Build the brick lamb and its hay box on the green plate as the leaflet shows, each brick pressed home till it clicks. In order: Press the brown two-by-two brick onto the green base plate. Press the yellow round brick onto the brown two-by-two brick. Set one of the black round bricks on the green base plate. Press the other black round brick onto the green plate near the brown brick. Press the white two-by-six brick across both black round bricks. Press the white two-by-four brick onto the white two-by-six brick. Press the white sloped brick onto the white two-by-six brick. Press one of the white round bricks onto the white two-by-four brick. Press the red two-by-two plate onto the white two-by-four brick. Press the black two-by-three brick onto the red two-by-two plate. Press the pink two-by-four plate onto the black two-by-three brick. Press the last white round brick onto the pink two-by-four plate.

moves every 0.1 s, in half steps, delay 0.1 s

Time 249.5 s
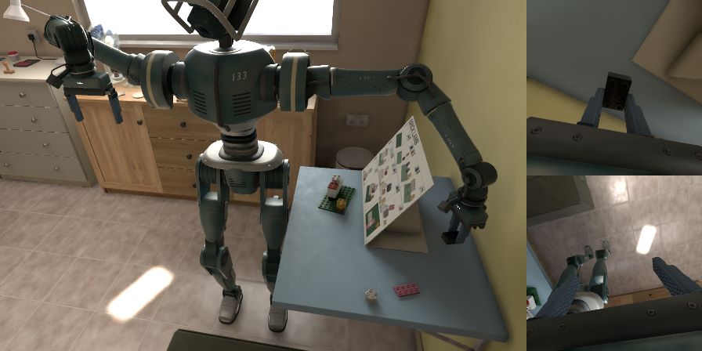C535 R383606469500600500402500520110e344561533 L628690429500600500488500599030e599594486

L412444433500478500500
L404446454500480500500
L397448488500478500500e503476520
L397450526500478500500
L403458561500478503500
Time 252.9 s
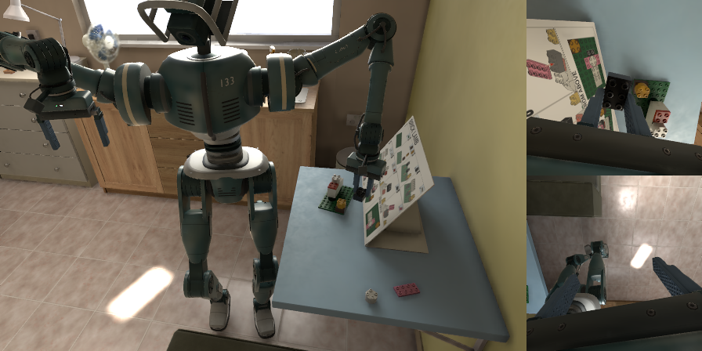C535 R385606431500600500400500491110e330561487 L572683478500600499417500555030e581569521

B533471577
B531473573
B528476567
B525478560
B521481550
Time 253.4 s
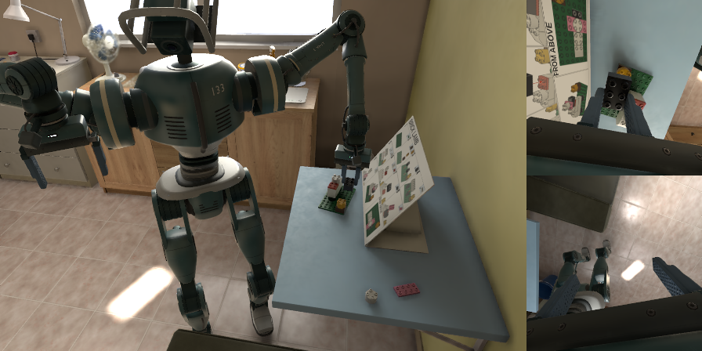C535 R397606398500600500406500465110e330561436 L565684492500600499405500531030e562569537

B515486537
B509491523
B504496510
L500500502
hold
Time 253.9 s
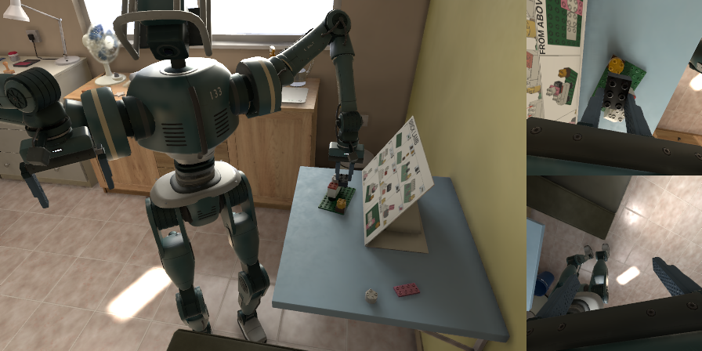C535 R404606386500600500410500456110e334561414 L561684497500600499402500522030e552569542

hold
hold
hold
L498496504500504500500
L494494510500510500500
L482498522500518500500
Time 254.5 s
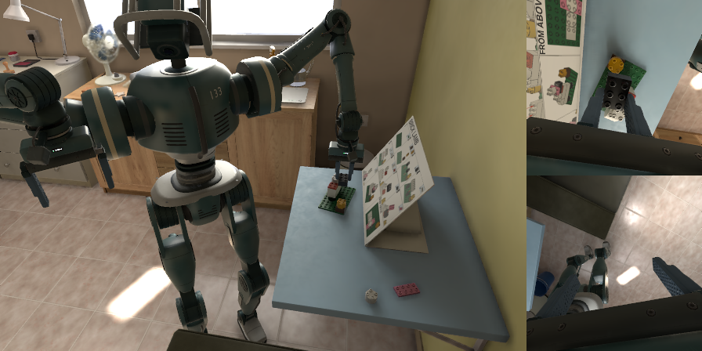C535 R404606387500600500410500456110e334561414 L561683497500600499403500524030e552568542

L473508533500526500500
L473518537500528500500
L477522534500524502500
L486526522500516502500
L494526510500510500500
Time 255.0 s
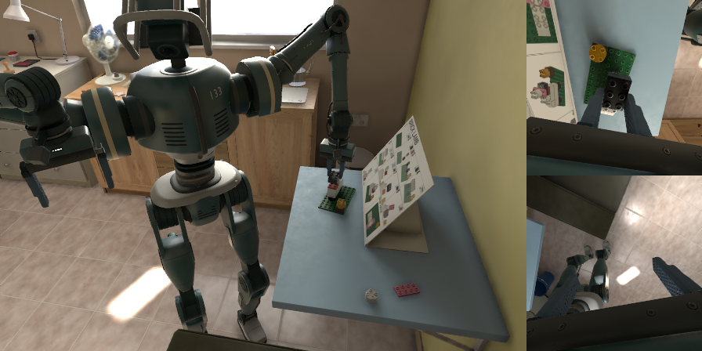C535 R404606387500600500410500456110e334561414 L555687505499600499410499544030e550565542

L498518502
hold
hold
hold
L502500502
L504502502498500498500
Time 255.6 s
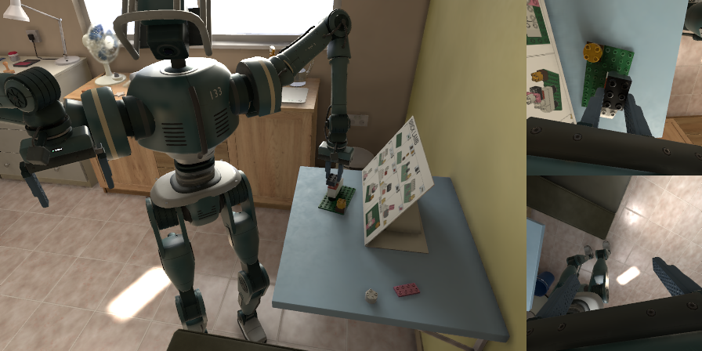C535 R404606387500600500410500456110e334561414 L554690506499600500411500546030e552568542

L504506502
L502510500
L500514500
L500514502
L502510504
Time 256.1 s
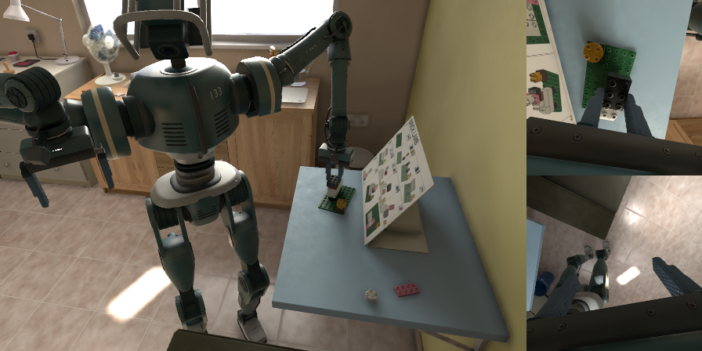C535 R404606387500600500410500456110e334561414 L555692506500600499411501546030e553570542

L502508504
L500508502
L500512502
L500514500
L500516498
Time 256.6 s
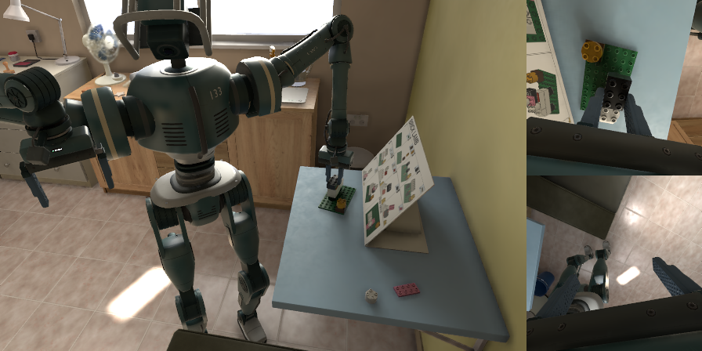C535 R403606387500600500410500456110e334561414 L555694507500600499411501546030e554572542

L500522498
L500524500
hold
L500520500
L500512498
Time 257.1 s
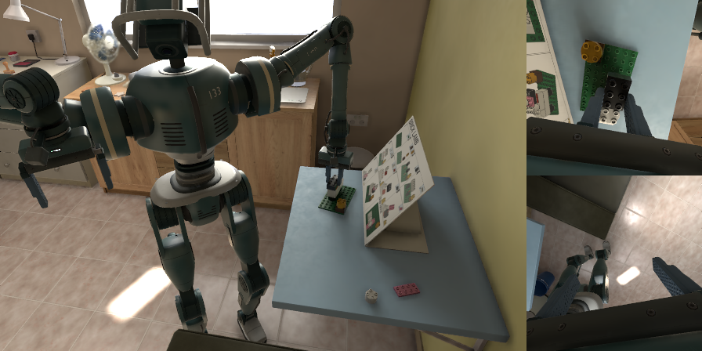C535 R403606387501600500410500456110e334561414 L555695507500600499411501546030e555573542

L500506498
L500504498
hold
hold
L500504498500500500518
hold
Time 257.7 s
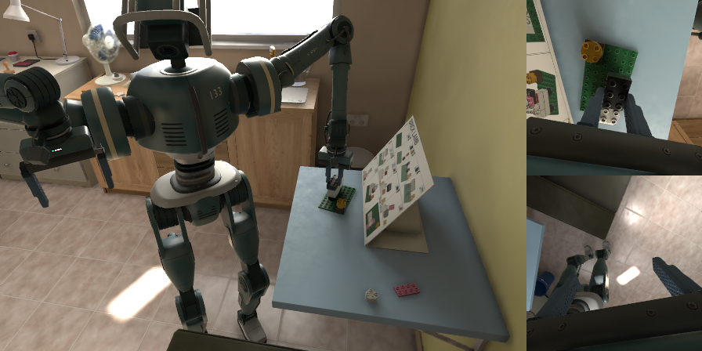C535 R403606387500600500410500456110e334561414 L555695507500600499411501546030e554573542

hold
hold
L500496500
L500484500
L500470496500498500500
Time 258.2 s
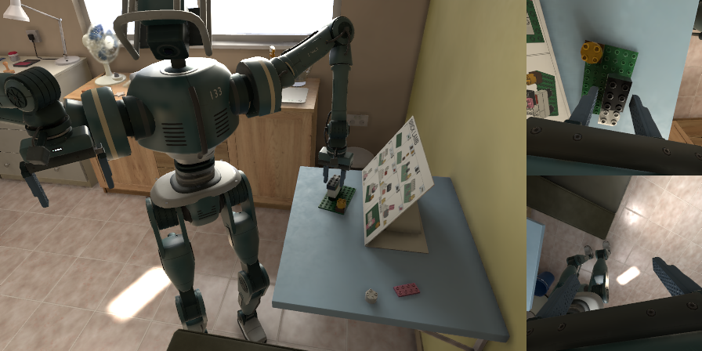C535 R404606387500600500410500456110e334561414 L555695506500600499411501546048e555573542

L501464472500494500500
L499468442500490500532
L504476414500486500500
L506484398500486500500
L508492390500484500500
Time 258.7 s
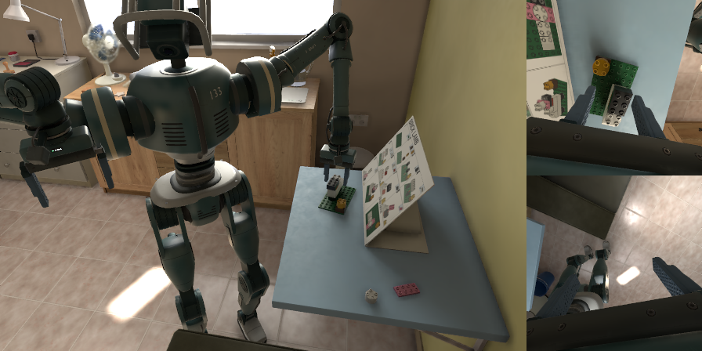C535 R403606387500600500410500456110e334561414 L555688496500600499408501540060e554572542

L508498390500484500500
L512504390500482500500
L516510390500482500500
L520516394500480500500
L524520394500478500500
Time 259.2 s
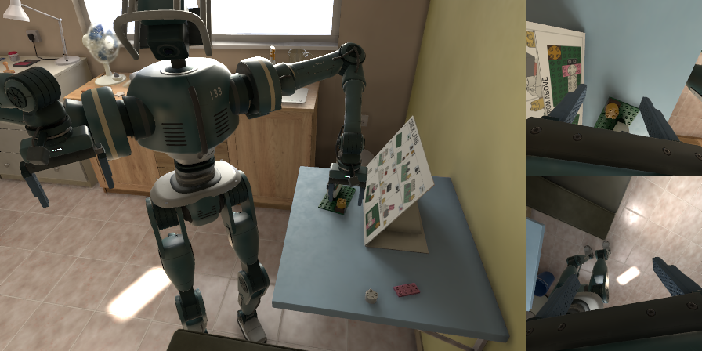C535 R404606387500600500410500456110e334561414 L558687467500600499403500526080e565595532

L530524395500478498500
L534524397500480498500e512578420
L538526403500480500500e504568418
L546524405500482500500e498560416
L552526407500482500500e492556414
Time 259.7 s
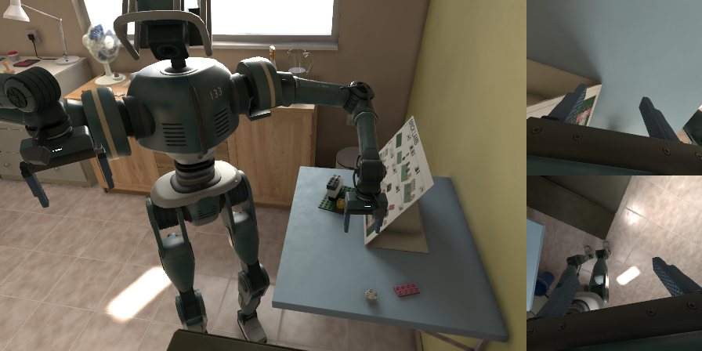C535 R404606387500600500410500456110e334561414 L566693439500600500400500506080e569618512

L558524407498484498500e490544412
L562524411498486498500e486534408
L564524415498486500500
L564524423498486500500
L559522431500486498500
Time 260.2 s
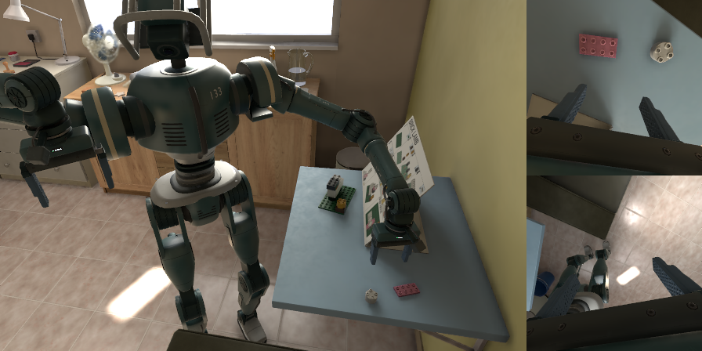C535 R404606387500600500410500456110e334561414 L581699416499600500400499492080e566629488

L545518451500490498500
L529514473498492498500
L516508490
hold
L502502500500500498500
